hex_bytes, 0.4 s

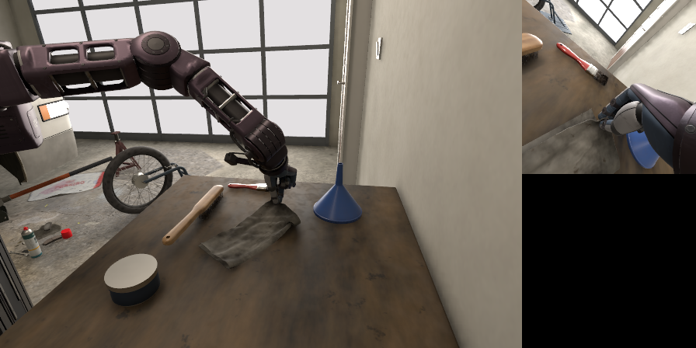R 22 340 635, 1 100 1, 34 -2 94, 0, tips 11 31 105, 21 41 105, 5 41 106, -8 35 50, -18 34 45. Camera 381, -2 40 92, 100 4 0

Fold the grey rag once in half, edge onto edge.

85984B7E4800800800FEE800800800800800800800800800800800800800800800
